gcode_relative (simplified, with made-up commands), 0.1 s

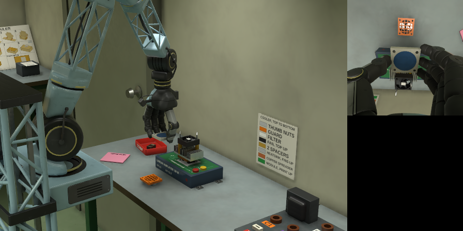R 529 109 187, 1 0 -100, 6 100 0, 56, tips 0 -41 175, 30 39 178, 0 39 178, -30 38 178. Camera -611 -1433 896, 58 75 -32, 79 -61 0

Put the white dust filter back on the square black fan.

G91 G1 X22.6 Y-1.7 Z5.1 A0.0 B0.0 C0.0 S41.3
